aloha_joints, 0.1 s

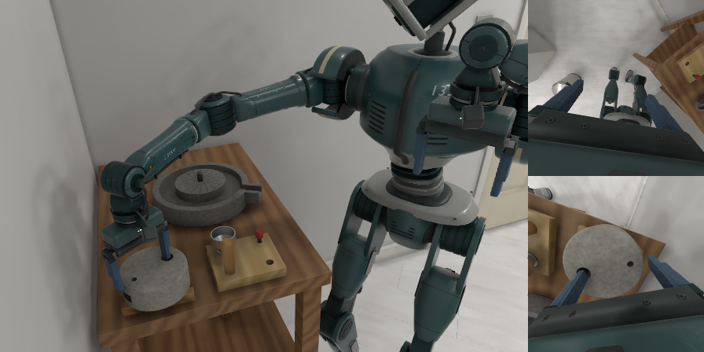R joints 82 33 -84 47 -96 86 -76, 614 -332 93, 0 0 -100, 100 -1 0, 108. L joints 108 45 -71 122 -61 108 -96, 317 156 332, 0 0 -100, 0 -100 0, 110. Torso joints 433. Base. Camera 957 278 666, -68 -55 -49, -62 78 -3
[1.885, 0.783, -1.246, 2.129, -1.069, 1.891, -1.674, 1.00, 1.429, 0.582, -1.466, 0.822, -1.676, 1.506, -1.323, 0.98, 0.433, 0.000, 0.000, 0.000]

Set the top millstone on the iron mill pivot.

[1.885, 0.783, -1.246, 2.129, -1.069, 1.891, -1.674, 1.00, 1.413, 0.574, -1.468, 0.807, -1.679, 1.488, -1.329, 0.98, 0.433, 0.000, 0.000, 0.000]
